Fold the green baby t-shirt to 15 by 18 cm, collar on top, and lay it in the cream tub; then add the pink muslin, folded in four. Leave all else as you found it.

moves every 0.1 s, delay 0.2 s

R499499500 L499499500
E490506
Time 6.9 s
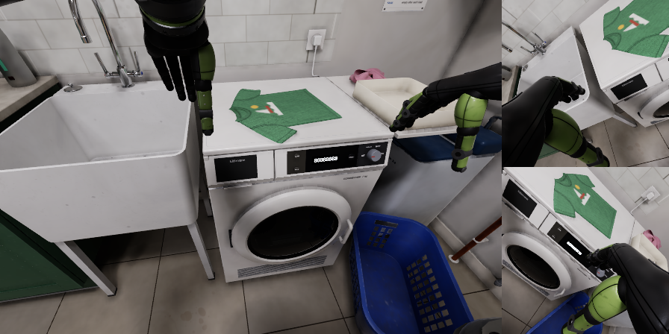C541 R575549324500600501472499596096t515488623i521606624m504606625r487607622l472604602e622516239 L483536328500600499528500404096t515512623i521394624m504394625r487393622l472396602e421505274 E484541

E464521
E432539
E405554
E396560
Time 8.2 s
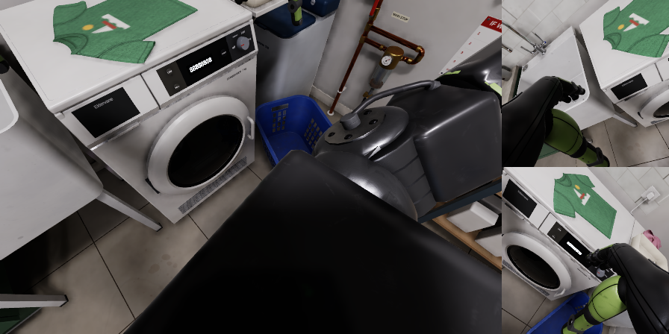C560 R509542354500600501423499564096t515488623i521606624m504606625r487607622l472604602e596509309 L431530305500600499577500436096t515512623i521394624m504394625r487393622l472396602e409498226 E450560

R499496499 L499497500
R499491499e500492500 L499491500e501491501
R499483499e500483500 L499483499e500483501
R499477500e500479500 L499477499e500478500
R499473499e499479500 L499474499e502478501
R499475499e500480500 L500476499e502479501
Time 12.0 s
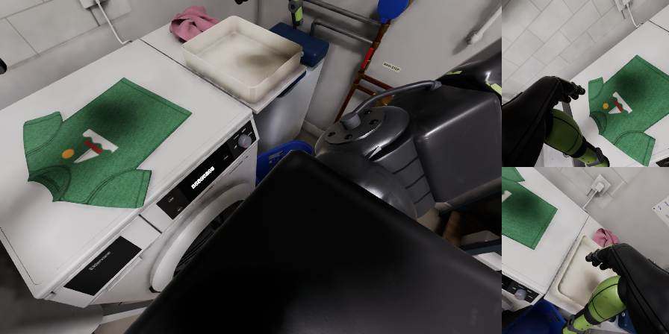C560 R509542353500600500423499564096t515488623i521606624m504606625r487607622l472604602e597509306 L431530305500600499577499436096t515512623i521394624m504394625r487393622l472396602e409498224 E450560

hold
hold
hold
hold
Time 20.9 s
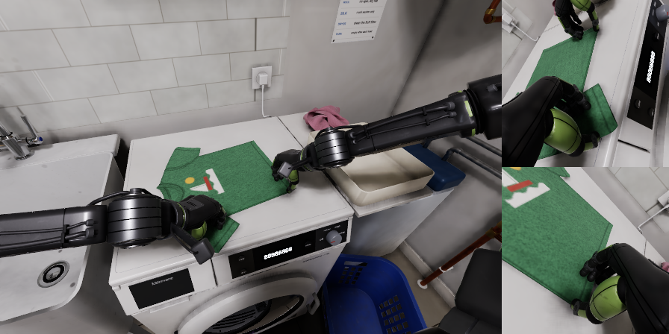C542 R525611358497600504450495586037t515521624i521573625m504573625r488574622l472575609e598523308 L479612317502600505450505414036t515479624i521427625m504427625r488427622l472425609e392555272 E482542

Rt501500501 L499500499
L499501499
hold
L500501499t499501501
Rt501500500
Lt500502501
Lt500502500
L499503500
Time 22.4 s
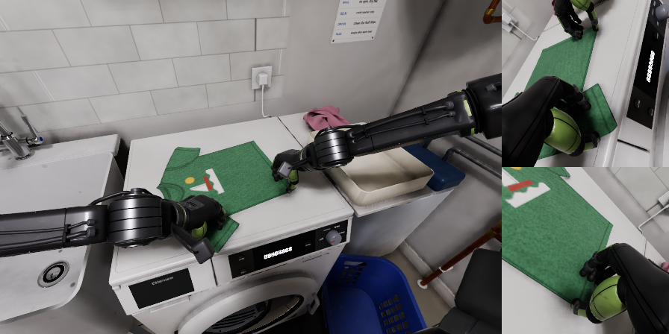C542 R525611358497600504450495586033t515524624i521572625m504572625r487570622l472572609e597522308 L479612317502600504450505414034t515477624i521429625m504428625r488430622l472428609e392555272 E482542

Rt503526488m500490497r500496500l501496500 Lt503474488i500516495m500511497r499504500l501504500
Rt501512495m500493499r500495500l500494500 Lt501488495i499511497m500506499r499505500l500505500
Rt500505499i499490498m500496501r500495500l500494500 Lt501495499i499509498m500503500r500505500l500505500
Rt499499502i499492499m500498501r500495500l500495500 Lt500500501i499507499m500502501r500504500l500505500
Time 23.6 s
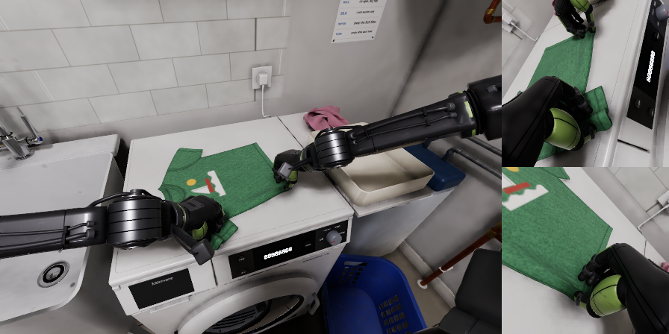C542 R525611358497600505450494586018t515532624i521564625m504564625r487565622l472567609e598523308 L479612317503600505450505414017t515467623i521435625m504435625r487435622l472434609e392556271 E482542

Lt500507502i500501500m500501500
Rt500498500r500497500l500497500 Lt500503501r500503500l500503500
Rt501513497i500494499m500498500r500495500l500495500 Lt501490498i500504499m500503499r500506500l500505500
Rt503526491i500487496m500494498 Lt502480494i500509497m500506498
Rt504535484i499482493m500491496 Lt503476491i500511496m500507497l500503500
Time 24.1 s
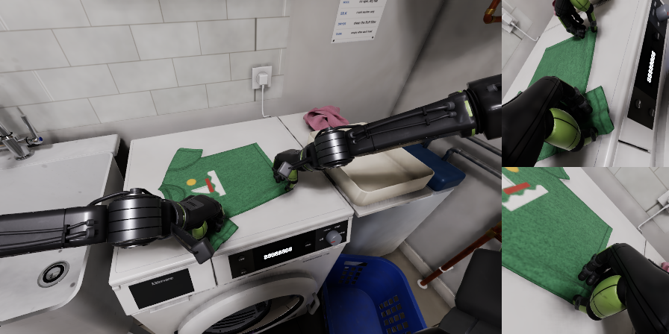C542 R525611358497600504450495587022t515527624i521565625m504565625r487565622l472567609e597523308 L479612317502600505450505414020t515471625i521435625m504435625r487436622l472434609e392555272 E482542

Rt503523489i499487495m500493497r500498500l500498500 L500500499t501486495i500507498m500505499r500502500l500502500
Rt502514494i499490497m500497500r500498500 Lt500496499i500504500m500502500
Rt501510497i500492498r500498500l500498500 Lt500499500i500502500m500501500l500501500
Rt501506498i500493498r500497500l500497500 Lt500501501m500501500r500502500l500502500
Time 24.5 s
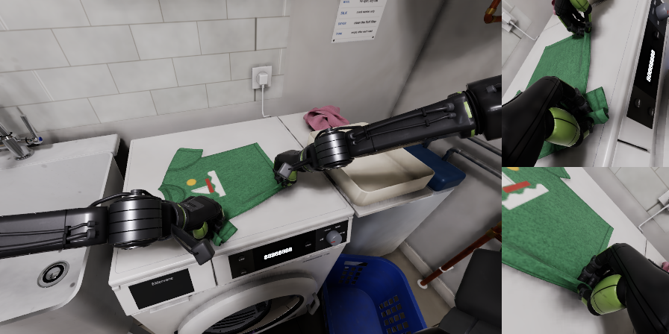C542 R525611357497600504450495586000t516544620i520558624m504558622r487560622l472562609e598523307 L479613316502600504450505414000t516456621i521441623m504441624r487441622l472439609e392556271 E482542

Rt501505499i500493498m500498500r500497500 Ll500502500
Rt500501500i500495499m500499500l501497500 Lt500501500i500501500r500502500
Rt501508497i500491497m501497499 Lt501494498i500504499m500503499l500501500
Rt501512495i500489497m501496499r500499500 Lt502486494i499509497m500505498
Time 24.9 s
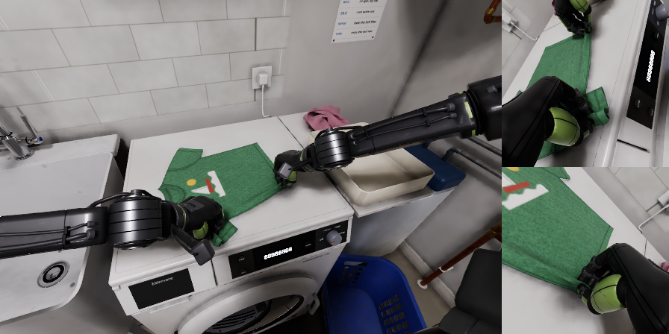C542 R525611357497600504450495586000t516544621i521559624m504558624r487556622l472558609e598523307 L479613316502600505450505414001t516458622i521442624m504441624r487443622l472441609e392556271 E482542

Rt503522489i499484494m501493498 Lt503476488i499514495m500508497
Rt503528484i499481491m500492496 Lt504471483i499518492m500509496r500501500l500501500
Rt504529483i498479491m500491496r500498500l500499500 Lt504471482m501509496
Rt503529483l500498500 Lt504470483i499519492r500502500l501502500
Ri493482492m500491497r500498500 Li498520492m501509497
Rt504527484m500490496r500498500l500498500 Lt503470482
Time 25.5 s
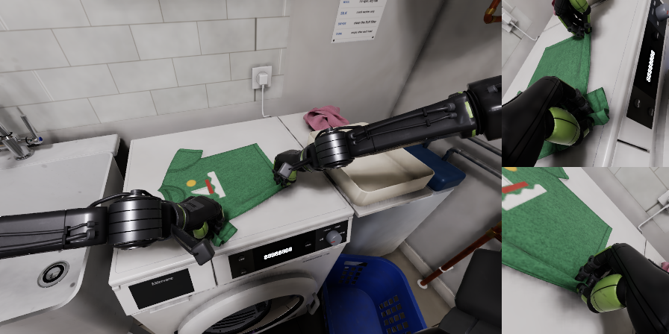C542 R525611357497600505450495586000t516547620i527556624m504556623r487555622l473557609e598523307 L479613316502600505450505414000t517456621i522442624m504444623r487445622l472443609e392556271 E482542

Li495521491m500510496r500502500l500502500
Ri495481492m502489496 Lt504470482
Rt507527484i496481491r500499500l500499500 Lm500511495r500502500
Ri496480491 Li490515493l500501500
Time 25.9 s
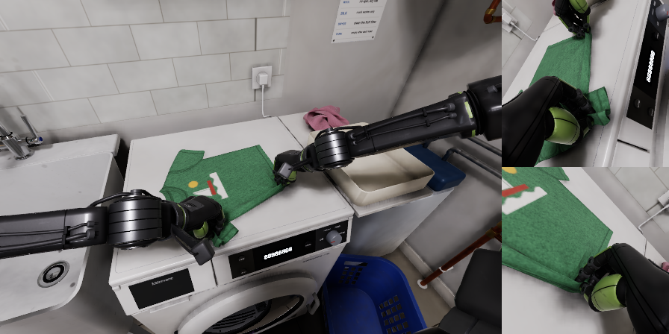C542 R525611357497600504450495586000t514549620i524555624m503557624r487552622l473554609e598523308 L479612317503600505450505414000t517454621i526443625m505444624r487446622l473445609e392556271 E482542

Rm501488495r500499500l500499500
Ri497479490l500499500 Li494518491
Rt507528483m501487495r500499500 Li500522491r500501500l500501500
Lt510473484i501522490
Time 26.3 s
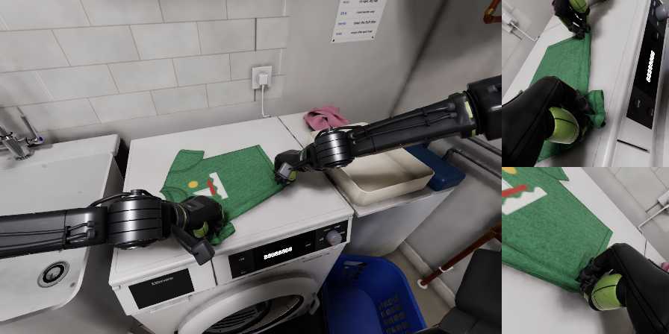C542 R525611357497600505450494586000t513549620i522555625m504558625r487551622l472553609e598523308 L479612317503600505450505414000t511451620i520443625m503443625r487448622l472446609e392556272 E482542

Lm503513494
Rm501487494l500499500 Li499522490m502514494
hold
R500500499
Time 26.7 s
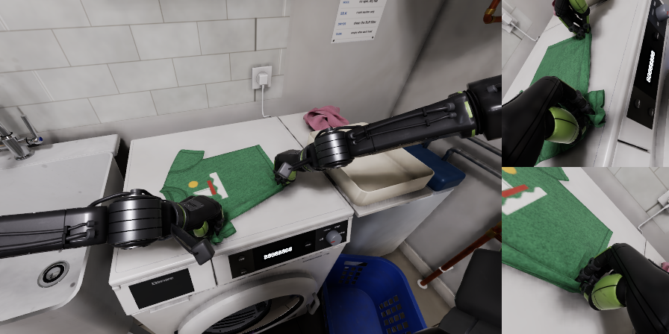C542 R525611357497600505450494586000t514549621i523555625m504558625r487550622l472553609e598523308 L479612317502600505450505414000t513450620i523444625m503442626r487449622l472447609e392555272 E482542

R500496499 L499495499t507473483r500501500l500501500
R500492498 L499486499501500499500
R500486498501500500500 L500477499502500498500m502514493
R500481497 L500471499502500499500e499481498
R500479497501500501500 L499467500503500499500
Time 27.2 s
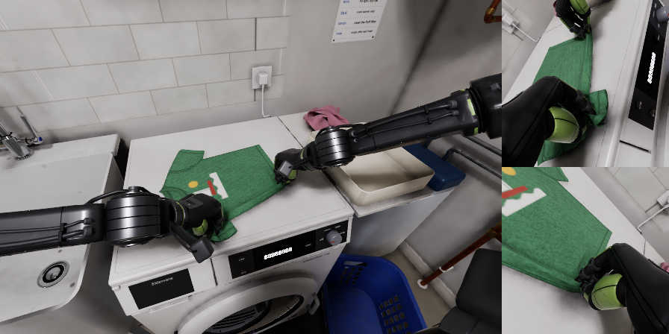C542 R525610357497600504450495586000t513549621i523555625m503558625r487550622l472552609e598522307 L479610316503600505450506414000t513450620i524444625m503443626r487449622l472448609e391554271 E482542

R500479497501500501500 L500466500503500498500
R499480497501500500500 L500466500502500498500
R499481497501500500500 L500469500502500499500
R500484497 L499475500502500499500
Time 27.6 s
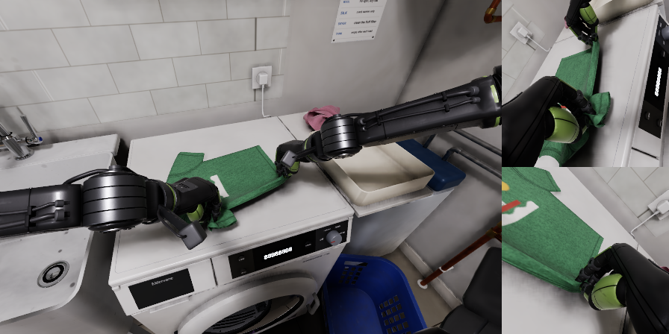C542 R525601356496600506450493587000t513549621i523555625m503558625r487550622l472552609e599517303 L479596317505599509450511414000t513450620i524444625m504443626r487450622l472448609e390546269 E482542

R500488498501500500500 L499481500
R499493498 L499489499
R499497499 L500496499501500500500
hold
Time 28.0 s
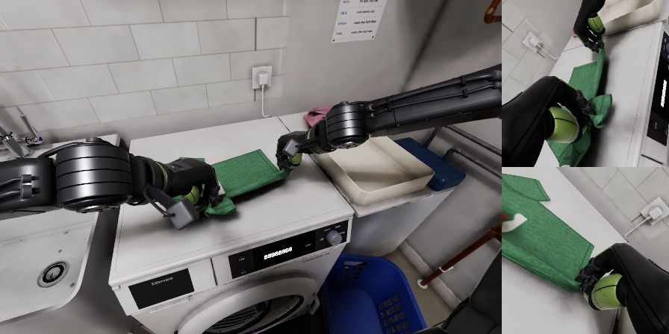C542 R525595356496600507451492586000t513549621i523555625m503558625r487550622l472552609e600513299 L479585318507599511450513414000t513450620i524444625m504443626r487450622l472448609e390541268 E482542

hold
hold
hold
hold
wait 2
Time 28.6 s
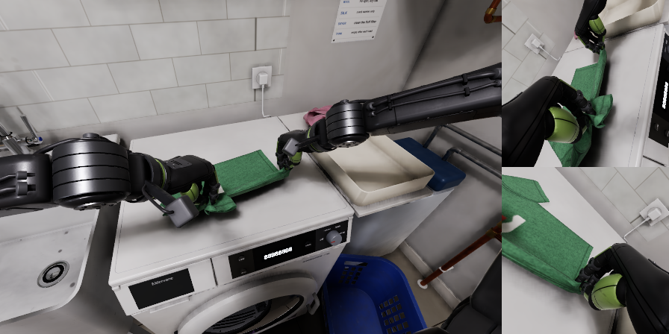C542 R525594356496600507450491586000t513549621i523555625m503558625r487550622l472552609e600513299 L479584318507599512450514414000t513450620i524444625m504443626r487450622l472448609e390541268 E482542

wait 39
R500497498 L499498498
R501492495501499501500 L500492497501500499500
R502486492502498502500 L501485495503500498500e498491495
R504481490502498502500 L501478493504500498500
R505477488502498502500 L501474492505500497500
R505474486503497502500e514495479 L502471492506500497500
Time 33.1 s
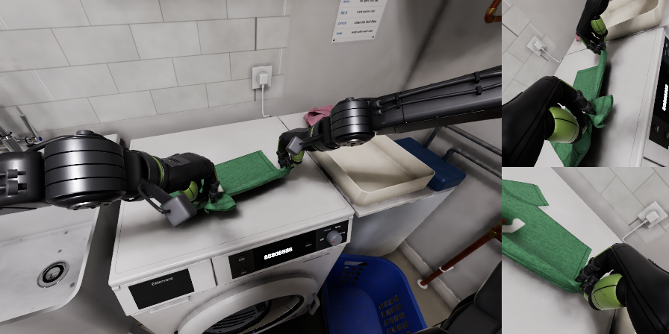C542 R526591354494599509449489586000t513549621i523555625m503558625r487550622l472552609e603513296 L480581317508599514450516415000t513450620i524444625m504443626r487450622l472448609e390539267 E482542

R505472485504497502500 L501469492506500497500
R506469485504496503500 L502466491506500496500
R506467483503496503500 L502464490507500496500
R507466482504496503500 L503463490507500496500
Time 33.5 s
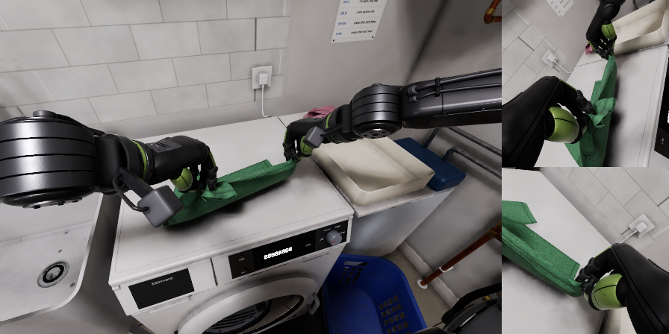C542 R528580349490599513447484583000t513549621i523555625m503558625r487550622l472552609e609512287 L481569315512597522451525417000t513450620i524444625m504443626r487450622l472448609e388534264 E482542

R507465482504496503500 L503461490507500495500
R507464482504496503500 L502460490508500495500e498485488
R507464482504496503500 L502461489508500496500
R506465482504496503500 L503461489507500496500
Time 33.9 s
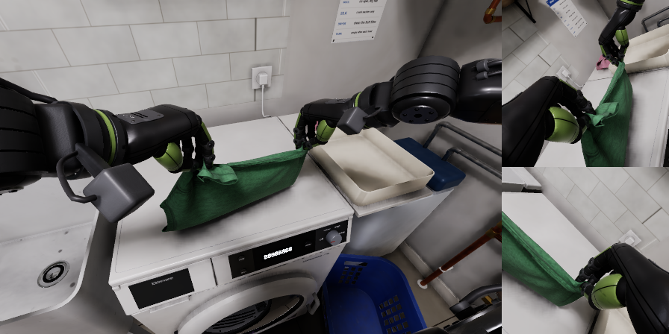C542 R531565342484597519443476578000t513549621i523555625m503558625r487550622l472552609e618517275 L482552312519593532454538420000t513450620i524444625m504443626r487450622l472448609e387529260 E482542

R506466483504496503500 L502462490507500495500
R506467484504496502500 L502464491507500496500
R506468485504496502500 L502466492507500496500
R506470485503496503500 L501468492506500496500e501489492
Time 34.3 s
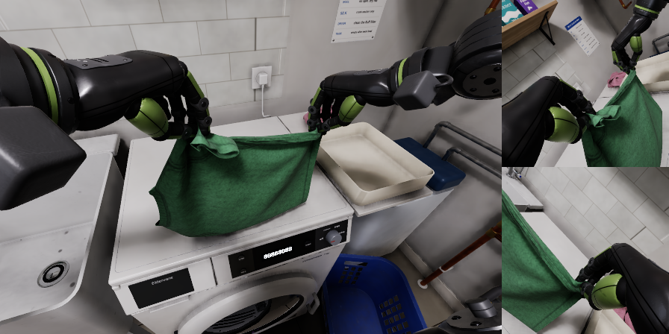C542 R534550335478595524440468573000t513549621i523555625m503558625r487550622l472552609e625526269 L484535308525587543457550425000t513450620i524444625m504443626r487450622l472448609e387522256 E482542

R505473486503497503500 L501470493506500496500e501489492
R504476488503497502500 L501474493505500497500
R503479490502497501500 L500478494504500498500
R502484492501498501500 L500482496504500498500
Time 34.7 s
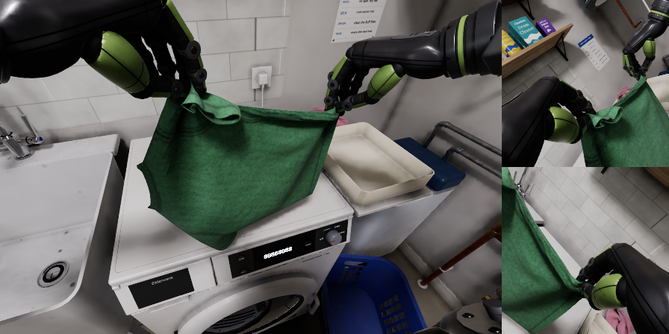C542 R537537329473592528437461567000t513549621i523555625m503558625r487550622l472552609e627533267 L485521305530581551460559430000t513450620i524444625m504443626r487450622l472448609e387517253 E482542

R502487494501499501500 L500486497503500498500
R501493497 L499492498
R499497499 L499497499
hold
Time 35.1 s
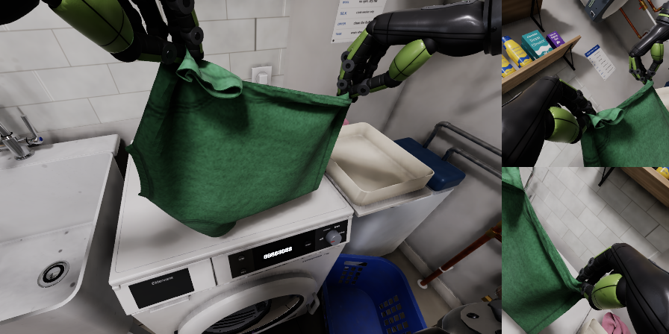C542 R539530325470591530436458564000t513549621i523555625m503558625r487550622l472552609e628534266 L486513303532577555462564433000t514450620i524444625m504443626r487450622l472448609e388515252 E482542

hold
hold
hold
L498500500
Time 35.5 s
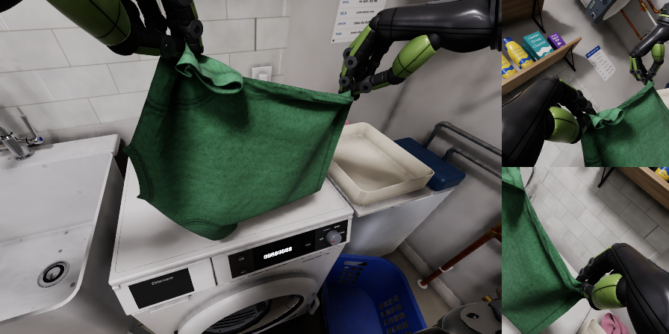C542 R539529325470591530436458564000t513549621i523555625m503558625r487550622l472552609e628534266 L486512303532577555462564433000t514450620i524444625m504443626r487450622l472448609e388515252 E482542

R498500501
hold
R499499500
hold
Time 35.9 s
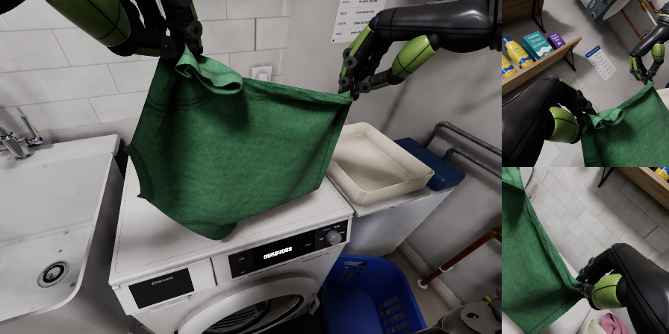C542 R539529325470591530436458564000t513549621i523555625m503558625r487550622l472552609e628533266 L486512303532577555462564433000t514450620i524444625m504443626r487450622l472448609e388515252 E482542

hold
hold
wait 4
R502500492 L502501492
R506502484 L506503484
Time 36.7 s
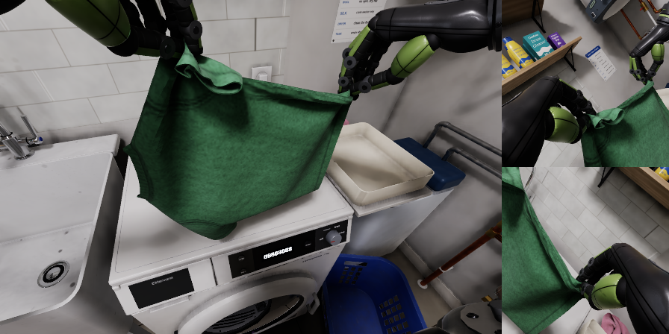C542 R539529325470591530436458564000t513549621i523555625m503558625r487550622l472552609e628533266 L486512303532577555462564433000t514450620i524444625m504443626r487450622l472448609e388515252 E482542

R508505479499500499500 L509505479499500501500
R508507478e492544540 L510506479
R507508482499499498500e486542546 L508508482498500501500
R505511488498499498500e484531535 L504511488
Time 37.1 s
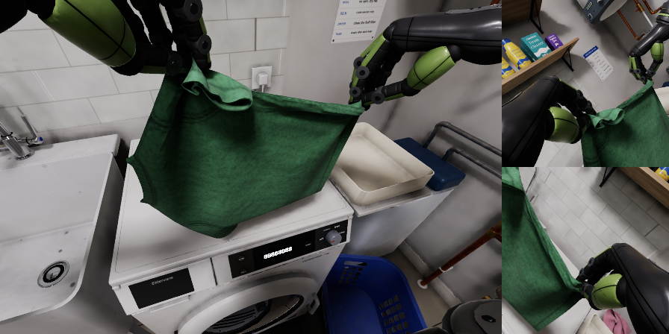C542 R542531318471591529436459565000t513549621i523555625m503558625r487550622l472552609e628543271 L489514297531577555461563433000t514450620i524444625m504443626r487450622l472448609e389513251 E482542

R502515494498500498500e486524524 L500514494498500501500
R499519499498500498500e488523517 L499518499497501502500
R498523501498500498500e487528516 L499523501496500502500
R498525501499500498500e486531514 L499525502497500502500
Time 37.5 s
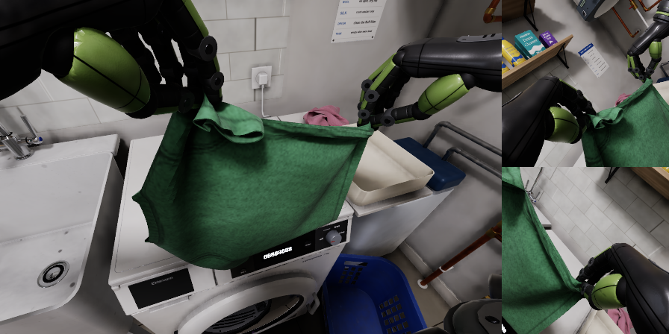C542 R544537314472592527435461565000t513549621i523555625m503558625r487550622l472552609e622559287 L491520292530579553460561431000t514450620i524444625m504443626r487450622l472448609e390511251 E482542

R498526502499500498500e485528510 L498526503497500502500
R497523503498500497500 L497523503496500502500
R496520505498501498500e496515497 L496520506496500502500
R495516508499502498500e504507491 L494517510497499502500
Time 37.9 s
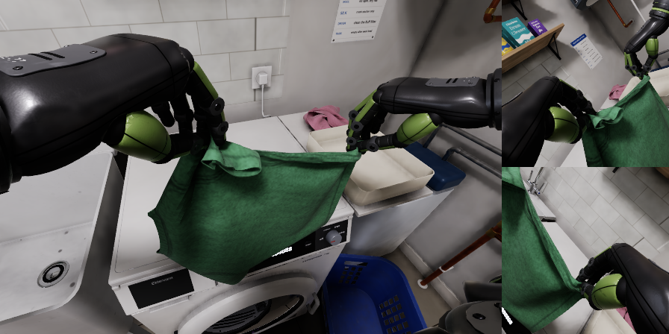C542 R543548315475593525434464566000t513549621i523555625m503558625r487550622l472552609e616572293 L491531293528583548458556428000t514450620i524444625m504443626r487450622l472448609e390514253 E482542

R492514513499502498500e505502492 L492515516497498502500e496509503
R490512517498502498500 L489513522497498501500e495511502
R488512522498502499500 L486512527497498501500
R486511526499502499500 L484512531497499502500
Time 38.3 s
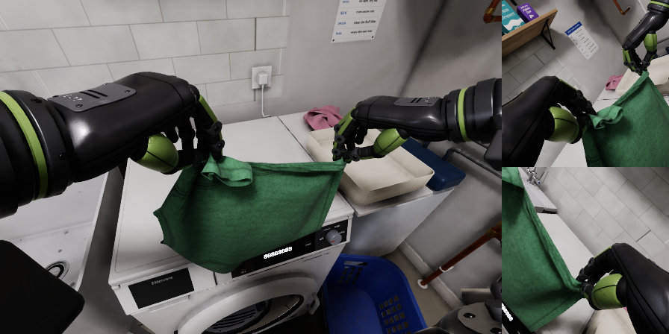C542 R541556320478595523435468569000t513549621i523555625m503558625r487550622l472552609e616576291 L488539299524586544458550425000t514450620i524444625m504443626r487450622l472448609e389518256 E482542

R485511527499502498500 L484512533497499502500
R485511528499503498500 L484512533497499501500
R486510527499503499500 L484512532498498501500
R486511526499502499500 L484513531498498502500e498511504
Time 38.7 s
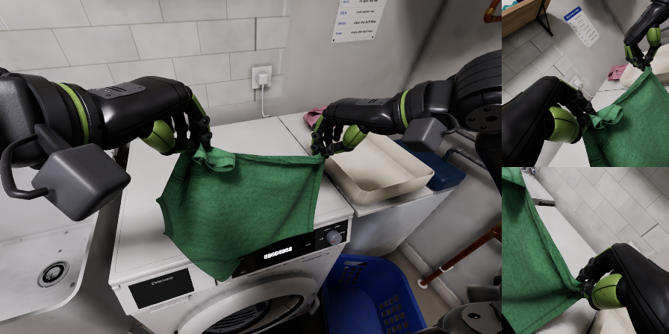C542 R536562331482596521436472572000t513549621i523555625m503558625r487550622l472552609e617572292 L482545313521589540458545421000t514450620i524444625m504443626r487450622l472448609e387525257 E482542

R486512526499503499500 L485514530497498502500e500509505
R486513526499503499500 L485515529497498501500e501509505
R486514526499503499500 L485516530497498501500
R486514526499504498500 L485516530498498501500
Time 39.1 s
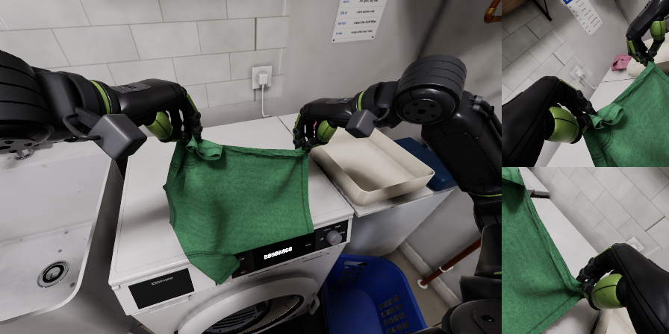C542 R530567343484597519439475575000t513549621i523555625m503558625r487550622l472552609e611574299 L475552327518591536459540418000t514450620i524444625m504443626r487450622l472448609e386530260 E482542

R486514527499504498500 L486516530498498501500
R485514527498503499500 L485517530497498502500
R485515527498503499500 L485517531497498502500
R486514527499504498500 L486516530498498501500e506507510
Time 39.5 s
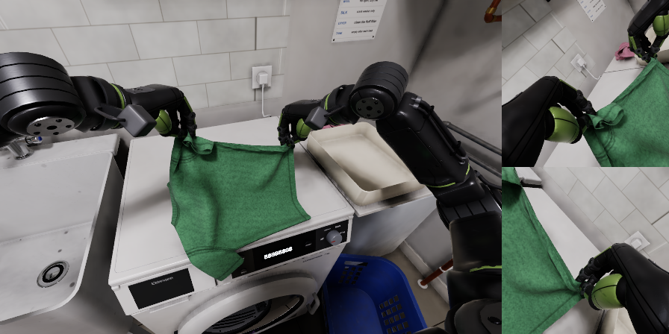C542 R524574356488598517442479579000t513549621i523555625m503558625r487550622l472552609e602578306 L469560341515593532461536415000t514450620i524444625m504443626r487450622l472448609e387535263 E482542

R487514526 L486516529498498501500e506506509
R487514524500502499500 L486516527498498501500e507507510
R488515523499503499500 L487516526499498501500e507510510
R487514525i497478489 L487516527499498501500e509508511
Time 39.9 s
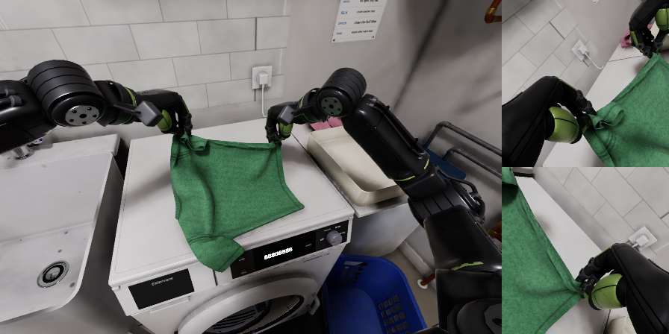C542 R519582368490598515445482582000t513549621i523556625m503558625r487550622l472552609e593581311 L463568354513595528462531413000t514450620i524444625m504443626r487450622l472448609e390538267 E482542

R487516525500502500500 L486517528499498501500
R487516525500502500500 L486518529499498500500
R488516524499502499500 L486518527499498500500
R488515523 L487516525499498501500
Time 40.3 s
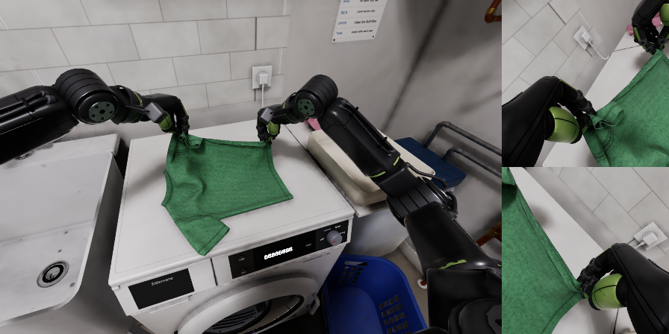C542 R513589380491599513448484584000t512549620i521556625m503558625r487550622l472552609e585583315 L457576367511596526464528411000t514450620i524444625m504443626r487450622l472448609e394542272 E482542

R489513521500501500500 L489514523
R491512517500501500500 L490513520500499500500
R493509513 L492510515500499500500
R495506510501501500500 L494507510500499500500
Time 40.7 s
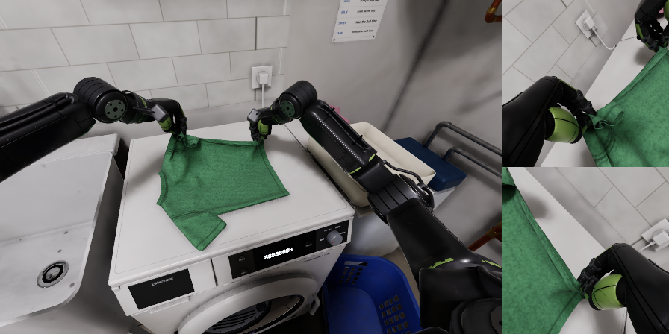C542 R508596390493599511450486585000t512549620i521556625m503558625r487550622l472552609e576584318 L451584378509596525466526410000t514450620i524444625m504443626r487450622l472448609e400547277 E482542

R497503504 L497502505
hold
hold
hold
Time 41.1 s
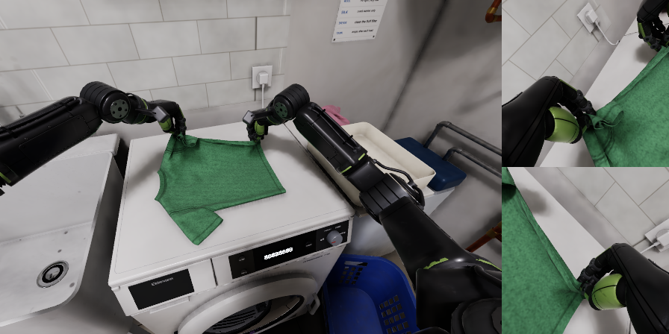C542 R507599394493599512451486586000t512549620i521556625m503558626r487550622l472552609e573585319 L449587382509597524467526409000t514450620i524444625m504443626r487450622l472448609e403550280 E482542

hold
hold
R501499499
R501498499 L500498498
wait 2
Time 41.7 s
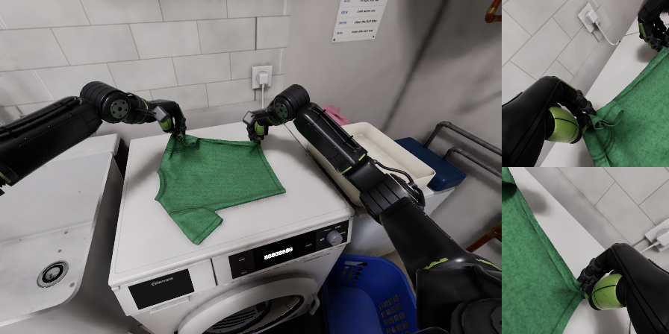C542 R507599394493599512451486586000t512549620i521556625m503558626r487550622l472552609e573585319 L449587382509596524467526409000t514450620i524444625m504443626r487450622l472448609e403550280 E482542

L500499498
hold
R500499499 L499500498
R499501499 L499502497499501501500
R498503500499501499500 L499505496
R497504500 L500506495499502500500
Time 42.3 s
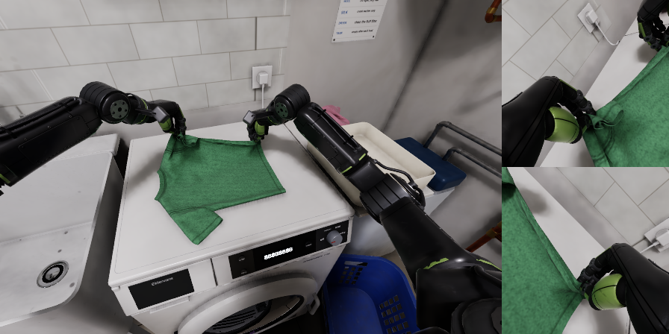C542 R507599394493599512451486586000t512549620i521556625m503558626r487550622l472552609e573585319 L449587382509597524466526409000t514450620i524444625m504443626r487450622l472448609e403550280 E482542

R497503500499501499500 L499507493499503500500
R497504500499502499500 L499508492498503501500e498502498
R497503500 L500509491498503501500e498501498
R498504499499501500500 L501509491498504501500
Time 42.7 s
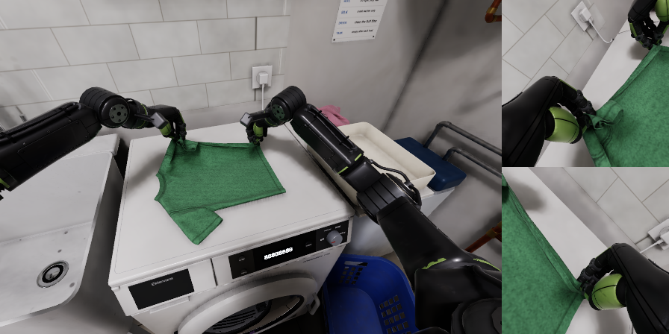C542 R506601394494599511452488587000t512549620i521556625m503558626r487550622l472552609e571585319 L449590380509597522463524410000t514450620i524444625m504443626r487450622l472448609e402552279 E482542

R499504498499501500500 L501509489498504501500
R499502498499502499500 L502508487498504501500
R499502497499502499500 L503509485497504501500
R500502496499501499500 L505509483497505502500
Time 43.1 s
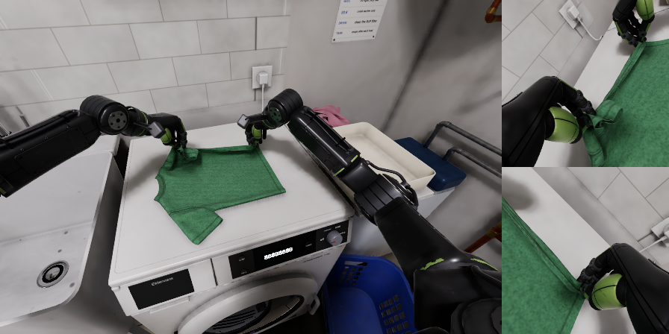C542 R505604394495599509454490588000t512549620i521556625m503558626r487550622l472552609e570585319 L450595376509598518457520412000t514450620i524444625m504443626r487450622l472448609e400553278 E482542

R501503495498501499500 L505508482497505502500
R501503495498502499500i499477489 L506509481497505501500
R500502495 L506510482497504501500
R500502495499502500500 L506510482497504502500
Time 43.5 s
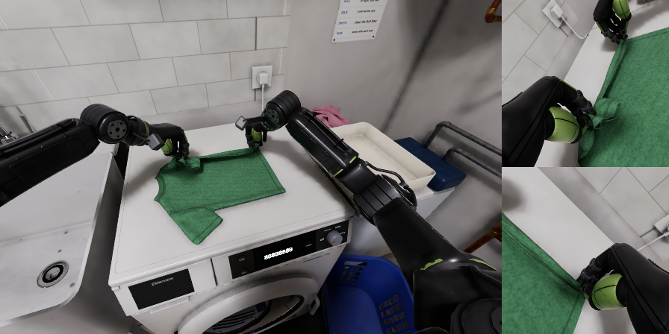C542 R505605393497600507456493589000t512549620i521556625m503558626r487550622l472552609e570586319 L452599368508599513451515414000t514450620i524444625m504443626r487450622l472448609e398554276 E482542

R501502495 L506509483497505502500
R501502495499502499500 L506509483497505502500
R501501495 L505509485497504502500e498498498
R500501495500501500500 L504507488498503501500e499500499
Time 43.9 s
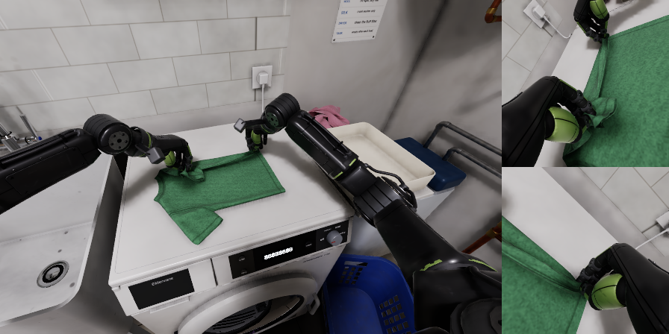C542 R506607391497600505458494591000t513549620i521556625m503558626r487550622l472552609e570587319 L454604361506599508445510417000t513450620i524444625m504443626r487450622l472448609e396556274 E482542

R501500497 L502503492499502501500e499500499
L501501495e500500500
hold
hold
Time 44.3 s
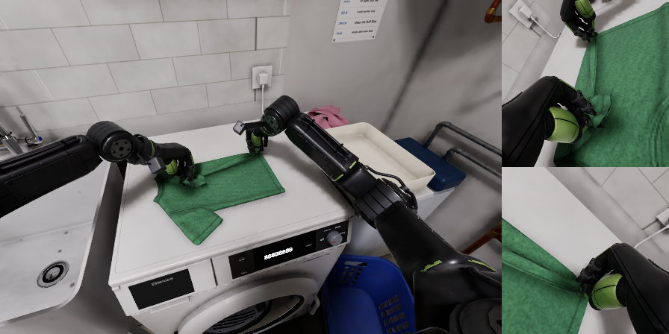C542 R506607390498600505459495591000t513549620i521556625m503558626r487550622l472552609e571587318 L456607357504600506441507420000t513450620i524444625m504443626r487450622l472448609e395555273 E482542

R500499499
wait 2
R500499500 L499499501
R499499501 L498499504
R498498503 L497500507
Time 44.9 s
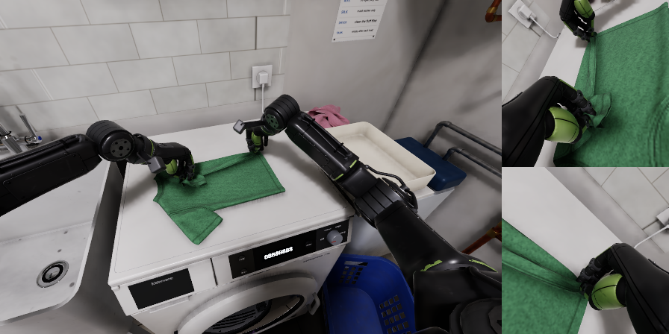C542 R506607390498600505459494591000t513549620i521556625m503558626r487550622l472552609e571587318 L456607357504600506441507419000t513450620i524444625m504443626r487450622l472448609e394555273 E482542

R498499504 L497500508
R498499503 L497499507
R499499501 L498498505
R499498500
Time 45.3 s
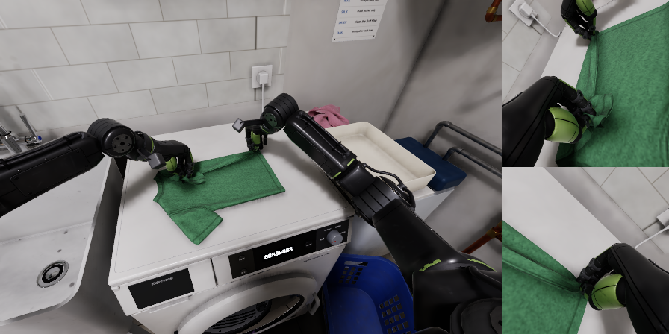C542 R505607392498600505459495591000t513549620i521556625m503558626r487550622l472552609e569587319 L454607360504600505441507419000t513450620i524444625m504443626r487450622l472448609e396556275 E482542

hold
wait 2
Rt507525485i498479490m502487494l500501500 L499499499t506475486i496519491m501513494l500499500
Rt505512494i499488495m501493497r500504500l500504500 L498499498t504489495i496511495m501507496r500496500l500496501
R501499498t502493502i499499499m501499499r500508500l500507500 L498499498t503508503i499501499m501500499r500492500l500493500
